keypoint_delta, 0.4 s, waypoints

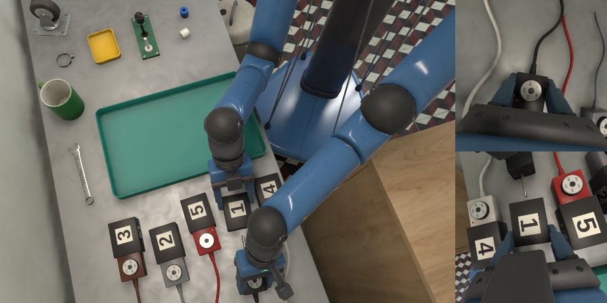R 19 873 158, 12 84 -53, -98 0 -21, 65. L 61 882 -32, -6 88 -47, -96 -18 -21, 54. Camera 916, 0 95 31, 100 0 0

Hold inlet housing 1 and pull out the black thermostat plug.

R500500500515501505485500498 L499483500511502501494497497
